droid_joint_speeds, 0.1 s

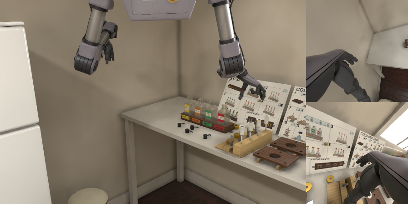R joints -7 12 85 -25 -80 95, 349 -463 229, 0 0 -100, 2 -100 0, 96, tips 15 -12 123, 26 106 124, 5 106 126, -11 40 68, -27 37 61. L joints -5 20 128 15 -84 13, 430 331 436, 0 0 -100, -100 0 0, 96, tips 15 12 123, 26 -105 124, 5 -106 125, -16 -106 122, -40 -102 103. Torso joints 772. Base. Camera -1281 -78 703, 95 9 -29, 8 -100 -4

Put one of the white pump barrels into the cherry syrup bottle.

[-0.22, 0.22, -0.04, 0.20, 0.21, 0.14, 0.07, 0.000, 0.036, 0.005, -0.001, -0.036, 0.002, 0.000, -0.037, 0.000, 0.000, 0.000, 0.000, 0.000, 0.000, 0.000, 0.00, 0.00, 0.00, 0.00, 0.00, 0.00, 0.00, 0.000, 0.000, 0.000, 0.000, 0.000, 0.000, 0.000, 0.000, 0.000, 0.000, 0.000, 0.000, 0.000, 0.000, 0.000, 0.000, 0.000, 0.000, 0.00]
